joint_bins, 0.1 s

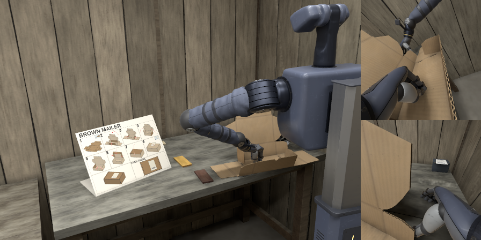R joints 22 29 -24 74 70 -41 1, 608 -191 830, 4 59 -81, 99 8 10, 85, tips 15 -3 124, 21 97 125, 3 97 125, -12 97 122, -27 95 107. L joints 62 39 -107 101 31 -15 33, 443 26 816, 9 -20 -98, -42 88 -22, 0, tips 14 -48 122, 22 -51 126, 4 -50 124, -12 -51 122, -27 -53 110. Torso joints 768. Base. Camera -893 744 1522, 93 -22 -30, -24 -97 -4

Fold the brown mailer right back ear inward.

128 128 128 128 128 128 128 225 128 128 128 128 128 128 128 128 128 128 128 128 128 128 128 128 128 128 128 128 128 128 0 128 128 128 128 128 128 128 128 128 128 128 128 128 128 128 128 128 128 128
